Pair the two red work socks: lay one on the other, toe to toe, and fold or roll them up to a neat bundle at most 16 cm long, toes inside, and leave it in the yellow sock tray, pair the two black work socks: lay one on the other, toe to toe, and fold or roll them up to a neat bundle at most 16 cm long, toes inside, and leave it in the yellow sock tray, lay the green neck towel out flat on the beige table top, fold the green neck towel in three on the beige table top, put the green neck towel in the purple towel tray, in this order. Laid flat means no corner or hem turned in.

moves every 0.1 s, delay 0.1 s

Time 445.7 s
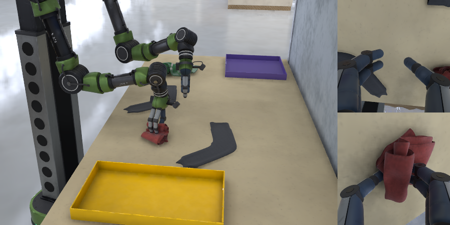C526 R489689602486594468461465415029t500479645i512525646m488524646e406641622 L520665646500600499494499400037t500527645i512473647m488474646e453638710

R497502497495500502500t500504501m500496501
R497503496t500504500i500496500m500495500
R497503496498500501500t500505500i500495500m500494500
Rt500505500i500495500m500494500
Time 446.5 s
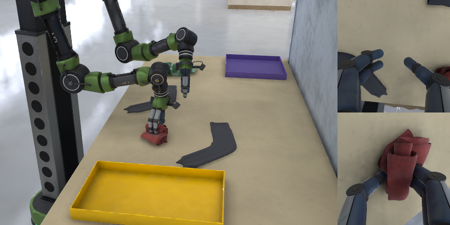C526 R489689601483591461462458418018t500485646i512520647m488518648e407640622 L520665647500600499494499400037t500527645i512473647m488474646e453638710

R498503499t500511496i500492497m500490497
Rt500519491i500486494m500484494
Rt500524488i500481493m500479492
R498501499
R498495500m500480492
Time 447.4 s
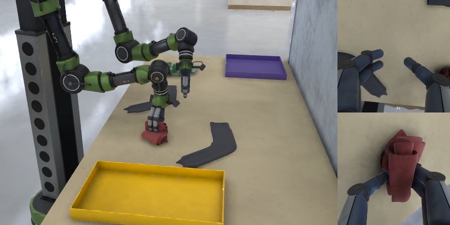C526 R488685601483591462462458417010t500490644i512518646m488516647e407640622 L520666646500600499494499400037t500527645i512473647m488474646e453638710

R498448498515502490500
R497452498517502489500
R498461498516502490500
R498476499
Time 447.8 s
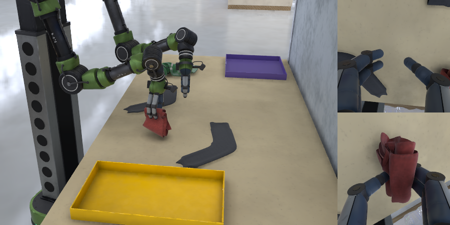C526 R488669600492597475457474413010t500490644i512518646m488516647e406640620 L520665646500600499494499400037t500527645i512473647m488474646e453638710

R499489500505500497500
hold
hold
hold
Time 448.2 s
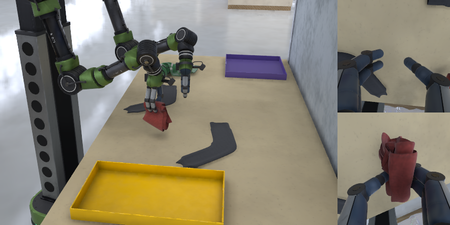C526 R488663600498599484456485412010t500490644i512518646m488516647e406640618 L520665646500600499494499400037t500527645i512473647m488474646e453638710

hold
hold
hold
hold
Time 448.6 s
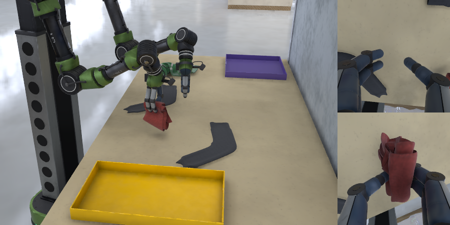C526 R488663600498599484456485412010t500490644i512518646m488516647e406640618 L520665646500600499494499400037t500527645i512473647m488474646e453638710

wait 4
R503498490496496499500
R508497477491491499500
R514496460484485497500
R518495447478480496500
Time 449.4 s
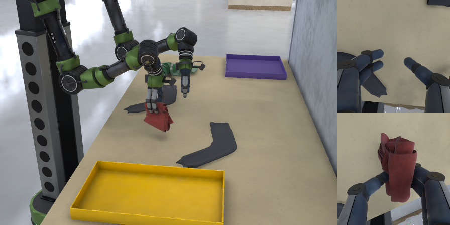C526 R490663596499598478461480410010t500490644i512518646m488516647e407640618 L520665646500600499494499400037t500527645i512473647m488474646e453638710

R520495438474476497500
R522494434472473498500
R522494433473472500500
R523494432475470501500
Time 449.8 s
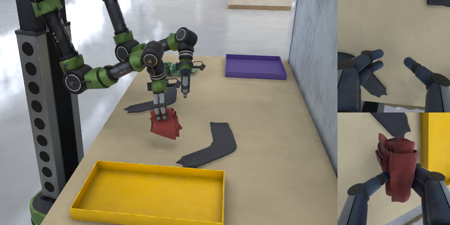C526 R497661574512587453486454412010t500490643i512518646m488516647e412638615 L520665646500600499494499400037t500527645i512473647m488474646e453638710

R522496432480468501500
R522498431485466502500
R522500430490463503500
R522501430494462505500
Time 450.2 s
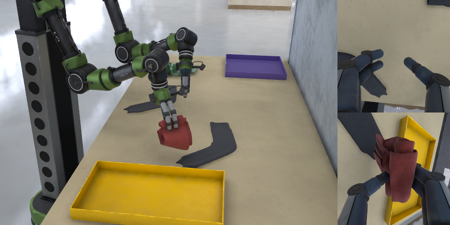C526 R504660550530576442518436425010t500491643i512518646m488516647e417635609 L520665646500600499494499400037t500527645i512473647m488474646e453638710

R522501430496461506500
R522502431497462506500
R521504434498464506500
R519508438498467506500
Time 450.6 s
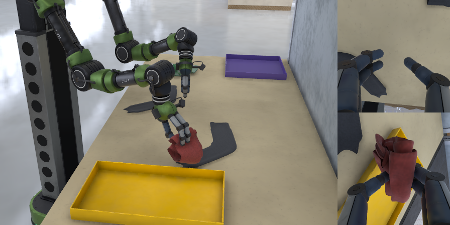C526 R512662526548577457552436444010t500491643i512518646m488516647e426627594 L520665646500600499494499400037t500527645i512473647m488474646e453638710

R516516447498475504500
R512525458498484502500
R505532473498492499500
R497534485497497497500
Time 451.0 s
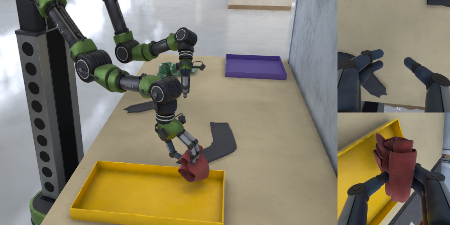C526 R517668508555578470568438461010t500491643i512518646m488516647e434612579 L520665646500600499494499400037t500527645i512473647m488474646e453638710

R489534498497499495500
R483533506496500494500
R481529510497500494500
R481526511497500495500
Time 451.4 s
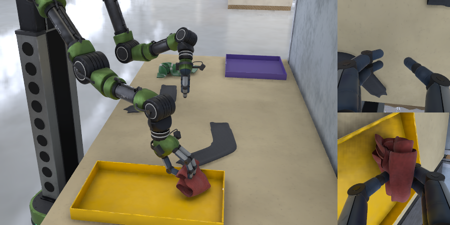C526 R514680507559574469565433464010t500491643i512518646m488516647e432613578 L520665646500600499494499400037t500527645i512473647m488474646e453638710

R485520509498500496500
R488515507498500497500
R493508504
R496503503
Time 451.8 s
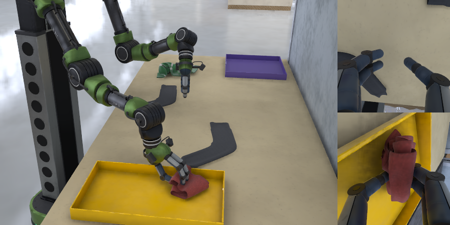C526 R509687509562571467562429466010t500491643i512518646m488516647e426621583 L520665646500600499494499400037t500527645i512473647m488474646e453638710

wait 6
Rt500517491i500484494m500482493
Rt500506496i500493497m500492496
Rt500487501i500506500m500507499
Rt500477502i500514500m500515500
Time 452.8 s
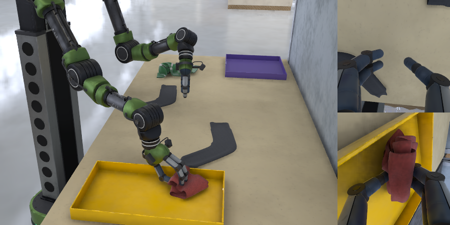C526 R509687510563570466562429466010t500490643i512518646m488517647e424622584 L520665646500600499494499400037t500527645i512473647m488474646e453638710

Rt500477502i500515500m500516500
Rt500479501i500514500m500513500
Rt500481501i500505500m500505500
Rt500481501i500500501
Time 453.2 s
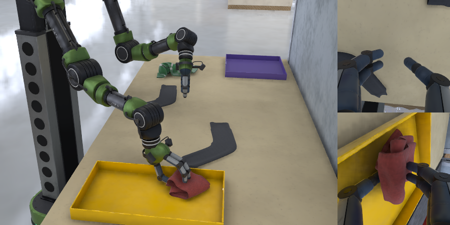C526 R509686510563570466562429467039t500475644i512532646m488531646e425622584 L520665646500600499494499400037t500527645i512473647m488474646e453638710

Rt500481502
Rt500481502
R495505503501500502500t500481502i500499500
R494505504502500503500t500480502
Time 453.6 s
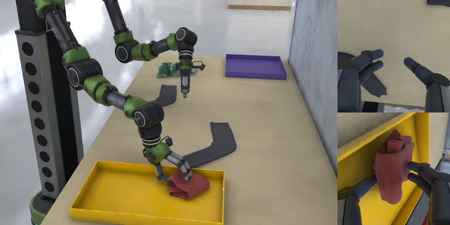C526 R509686509563570466562429467044t500471644i512532647m488533646e425622583 L520665646500600499494499400037t500527645i512473647m488474646e453638710

R492504505502500504500t500479502
R491503505503500505500t500479502 L501499500
R489503506503500506500t500479502 L504500498500498500500
R488502506504500506500 L512504494500493500500
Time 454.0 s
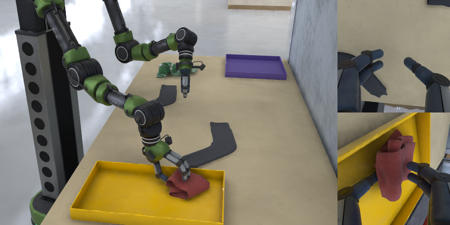C526 R508685510561572467564431466047t500468644i512532647m488533646e425622583 L520665646500600499494499400037t500527645i512473647m488474646e453638710

R487501507503500506500 L522508488500487500500
R486499507503500506500 L535512481500480500500t500496499i500504499m500503499
R486495508503500506500 L541513477500476500500t500500501i500501500m500499500
R487486507503500505500t500487501 L537512480500478499500t500495499i500504499m500504500
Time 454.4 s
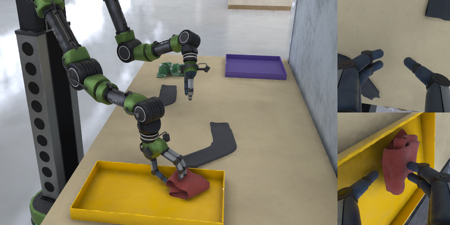C526 R505684512556577470568436463053t500462646i512532647m488533646e425622583 L526668643500600500506500400036t500527645i512474646m488474646e456636707

R489477507503501504500t500492501 L527509485500484499500t500501501i500499501m500499501
R492468508504505503500t500499500 L515504492500491499500t500495499i500503500m500503500
R496466511505512503500t500500499i500495500m500495500 Lt500501501i500500501m500501501
R502472516509522502500t500506499 Lm500501500
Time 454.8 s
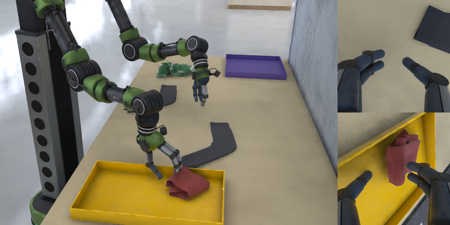C526 R501678514551581472571442460064t500451647i512532647m488533646e424623584 L537671636500600500527500404032t500524645i512476646m488475646e462632702

R507479520513531502500t500509499i500495500
R510486522516538501500t500510499m500496500 Lt500501500
R511489523517542502500t500511499 L500500501
R511491524517543502500t500512500
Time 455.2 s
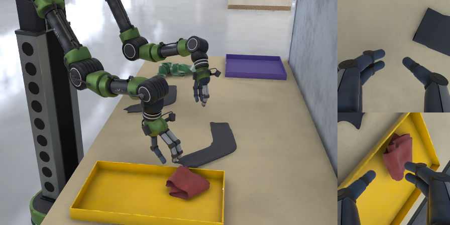C526 R503670519540586468554450433051t500459646i512527647m488528646e427621584 L537671636500600500528500404031t500525646i512476647m488476646e463632702

R512491525517544502500t500502500i500498500 L500500500
R512494526518544502500t500506499i500494498m500494499 L504501499
R513499528519544502500t500504500i500499500m500500501 L510503495
R515507530519543503500t500506499i500497499m500497499 L519506490
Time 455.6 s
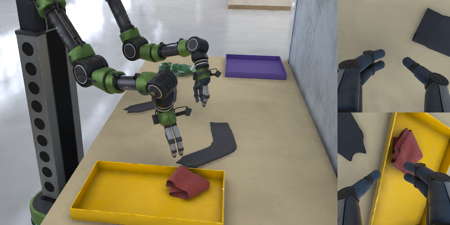C526 R507668527523593470513467407041t500467645i512525647m488525646e431618584 L538672636500600500528500404032t500525646i512476647m488476646e463632702

R515515532520543504500t500500501i500503501m500503501 L527509486
R516521534520542505500t500502500m500502500 L534511483
R516521533519540505500 L534511483
R513519528516533504500t500502500 L529509485
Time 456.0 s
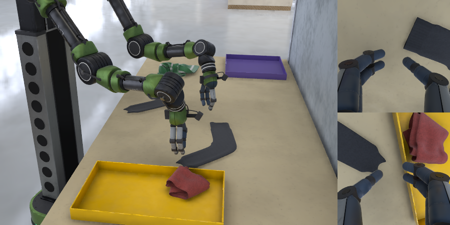C526 R512672538507599485465488407037t500471645i512525647m488525647e435616584 L546675631500600500528500404032t500525646i512476647m488476646e470627697

R509514521512525503500 L522507489
R504508513506514501500 L512503494
R501502507502507500500
hold
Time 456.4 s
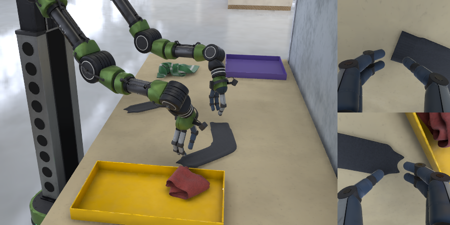C526 R516678546500600500437500423036t500473645i512526647m488526647e436615585 L554678626500600500528500404032t500525646i512476647m488476646e478620692

hold
hold
R498508499 L499508500
R497517497 L499517498
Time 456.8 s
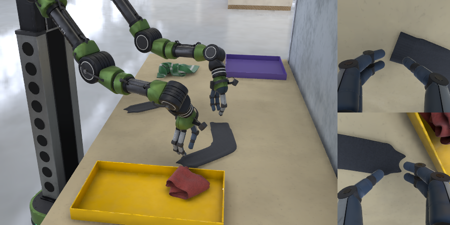C526 R516678546500600500435500424036t500473645i512526647m488526647e436616586 L555678626500600500528500404032t500525646i512476647m488476646e478619692

R496526495 L499526497
R496529495 L499529496
R497526497 L499526498
R498519499t500504500i500495500m500496500 L499520499t500496500i500505500m500504500
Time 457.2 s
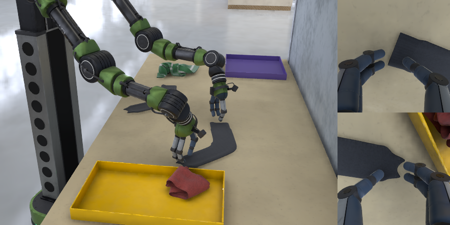C526 R516685545500600500435500424036t500473645i512526647m488526647e437614584 L555685625500600500528500404032t500525646i512476647m488476646e479618691

R499511501t500505500m500495500 L499512499t500495500i500506500m500505500
R500505503i500495500 L499506499t500495500i500506500
R500503504t500504500i500495500m500495500 L500502498t500495500i500506500m500505500
R501503505t500504500i500495500m500495500 L500502498t500495500i500506500m500505500
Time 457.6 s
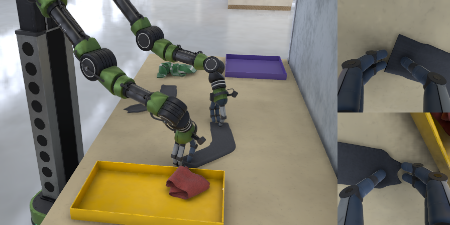C526 R516690544501600500435500424028t500477645i512521647m488522647e438612583 L555690624501600500528500404023t500521645i512481647m488480646e480616690

R502503505t500504500i500495500m500495500 L500502497i500506499
R502503506t500504501i500495500m500495500 L500502497t500496500i500506499m500505500
R502502506t500503501i500496500m500495500 L500502497t500496500i500506499m500505500
R501502506t500503501i500496500m500495500 L500502497t500497501i500505500m500505500
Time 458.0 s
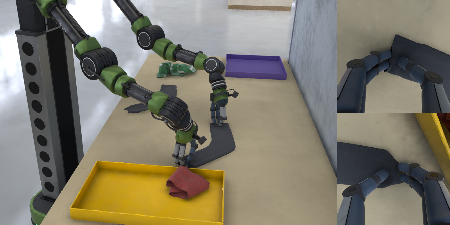C526 R517690545501600500435500424017t500482645i512516646m488517647e439611583 L555690623501600500528499404012t500515645i512487646m488485646e481615689

R501502505t500503501i500496500m500495500 L500501497t500497501i500504500m500505500
R501502505t500503501i500496500m500495500 L500501497t500497501i500504500m500505500
R501502506t500503501i500496500m500495500 L500501498t500497501i500505500m500505500
R501502506t500503501i500496500m500495500 L500502498t500497501m500505500
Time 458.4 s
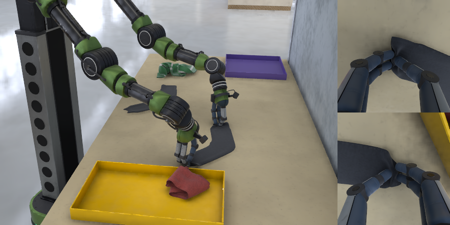C526 R518690546501600500435500424006t500489645i512511646m488511647e439611583 L556690621501600500528499404001t500509645i512492646m488490647e482613687

R501502505t500503501i500496500m500495500 L500502498t500497501i500505500m500505500
R500502504t500503501i500496501m500494500 Lt500496501i500506500m500506500
Rt500503500i500495500m500494499 L499502500t500498500i500507499m500507499
R499503503t500504500i500494500m500493499 Lt500495498i500507497m500507497
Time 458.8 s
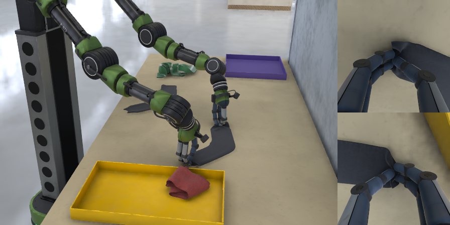C526 R519690547501600500435500424000t500493645i512508647m488508648e440611584 L556690620501600500528499404000t500506646i512493648m488493648e483611686

Rt500501500i500493499m500493499 Lt500485492i500515493m500515493
Rt500505498i500494498m500493497 Lt500477487i500521489m500520489
Rt500515493i500487494m500486493 Lt500475485i500522488m500522488
Rt500523487i500481490m500480489 Lt500476486m500521489
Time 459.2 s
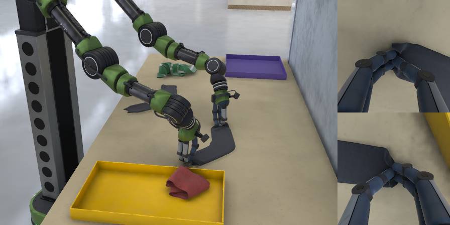C526 R519690548501600499435500424000t500493646i512506648m488506648e440611584 L556690620501600500528499404000t500505645i512496648m488494648e483611686

R498499502t500525486i500480489m500478489 L498497502
R498489502t500524486m500479489 L498488502
R498476502 L498475502
R498461502 L499460501
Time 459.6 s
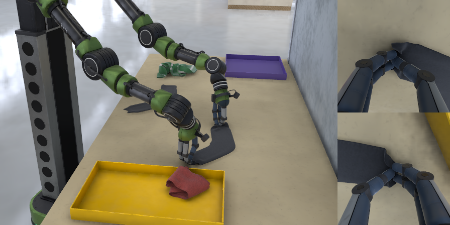C526 R519689548500600500435500424000t500494645i512506647m488504647e439612584 L556689620500600500528500404000t500505645i512497647m488495647e483612686

R498456502 L498456502
R497459502 L498459502
R499471501 L498471502
R499484501
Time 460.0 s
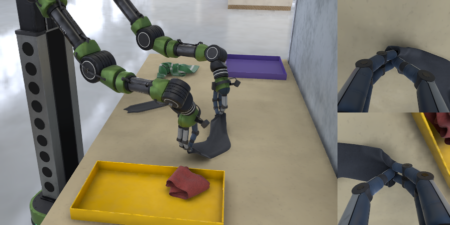C526 R519675548501600499435500424000t500494645i512506647m488504647e437615586 L556675620501600500528499404000t500505645i512497647m488495647e480615688

L500494501
hold
hold
hold
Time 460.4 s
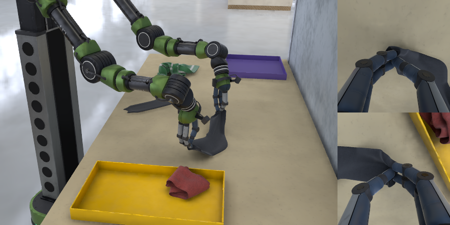C526 R519673548500600500435500424000t500494645i512506647m488504647e437615586 L556673620500600500528500404000t500505645i512497647m488495647e480615688

hold
hold
hold
R500498502
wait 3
R499499501
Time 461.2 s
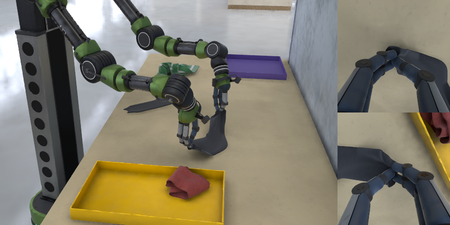C526 R519673548500600500435500424000t500494645i512506647m488504647e437615586 L556673620500600500528500404000t500505645i512497647m488495647e480615688

hold
R498498502 L498498502
R495490509 L496490509
R491481519 L492481518
R486470533 L487470533
R480464545500501500500 L482465545499501500500
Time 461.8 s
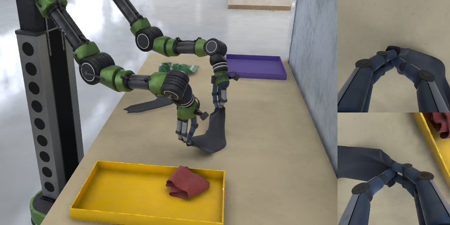C526 R517669551500600500435500424000t500494645i512506647m488504647e435617588 L555669623501600500528500404000t500505645i512497647m488495647e479617690

R475465555 L478466556
R472470562 L476471563
R470478567501501501500 L474479567501501501500
R469485569501502501500 L473485569501502501500
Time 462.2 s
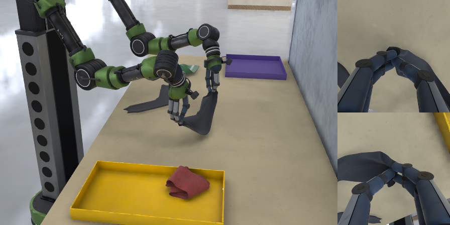C526 R510658570501600499435500424000t500494645i512506647m488504647e428627598 L548658642501600499527498404000t500505645i512497647m488495647e472627700

R468492570 L472492570
R468496571 L472496571
R468498572501501500500 L471499571501501501500
R468499572 L472500571501502501500
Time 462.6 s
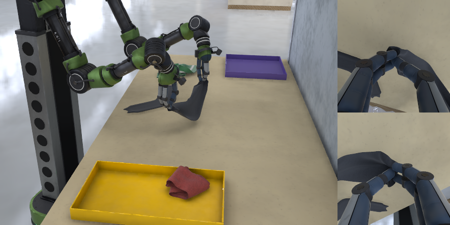C526 R500655594501600500433500426000t500494645i512506647m488504647e418635610 L540655665501600499526499403000t500505645i512497647m488495647e463634712

R468500571500502500500 L472500571
R469501570 L473501570
R470504567 L473504567501501500500
R471507563501501501500 L474507564501502500500
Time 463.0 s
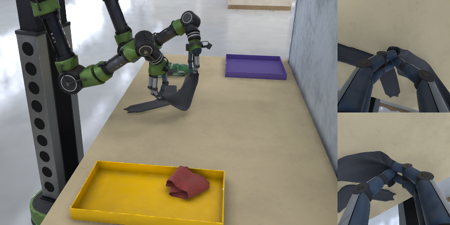C526 R490655618501600499432500427000t500494645i512506647m488504647e405641621 L531655689501600499524499403000t500505645i512497647m488495647e453639722

R472511557 L475512558
R473515552501501500500 L477516553
R474519548501501500500 L477519548
R474521544 L476521545501501501500
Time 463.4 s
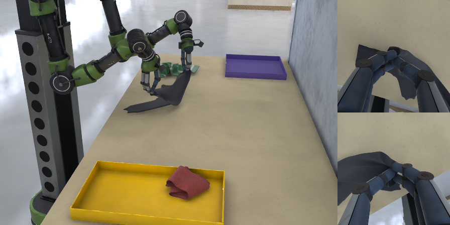C526 R482659638500600499431500428000t500494645i512506647m488504647e394643626 L524660709501600499523499403000t500505645i512497647m488495647e443642727

R471524538 L473523538
R469526532 L470526532
R467529525 L468529525
R467531521 L468532521
